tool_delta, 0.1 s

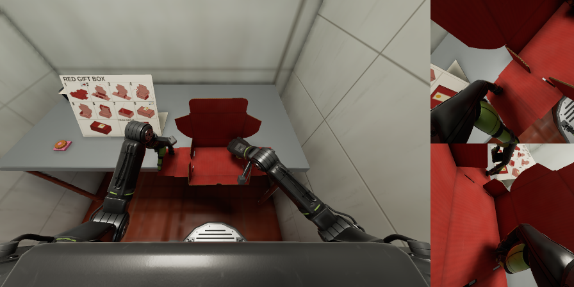R 96 578 374, 13 90 42, -79 -16 60, 0, tips 13 36 124, 22 47 124, 6 50 125, -10 43 56, -22 42 51. L -225 569 329, -7 93 -35, -18 -36 -92, 96, tips 15 12 123, 23 -105 125, 6 -105 125, -9 -41 66, -21 -39 60. Base. Head 0 54. Camera 1407, 0 80 59, 100 0 0

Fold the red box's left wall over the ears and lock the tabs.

R501499506501501500500t505529487i497487493m498483490r500500500l500500500 L499504494498500500500t500500500i500499499m498489499l500500500 B500500500
